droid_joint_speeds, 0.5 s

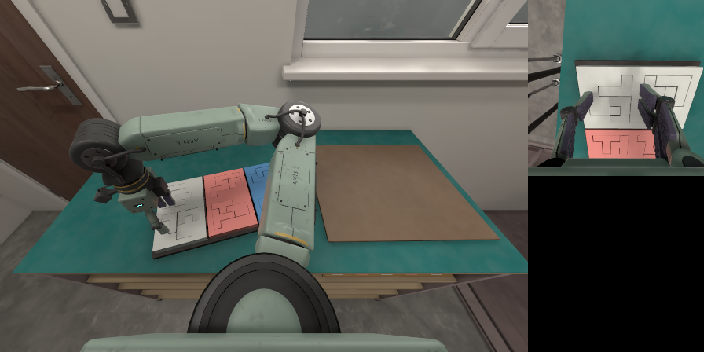R joints 17 99 -75 129 -73 96 8, 459 272 78, 0 1 -100, 96 27 0, 73. Torso joints 592. Base. Head 0 50. Camera 233 0 517, 64 0 -77, 0 -100 0

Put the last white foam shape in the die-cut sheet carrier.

[0.01, 0.31, 0.31, -0.25, 0.40, 0.14, -0.11, 0.39, 0.000, 0.000, 0.000, 0.000, 0.00, 0.00]
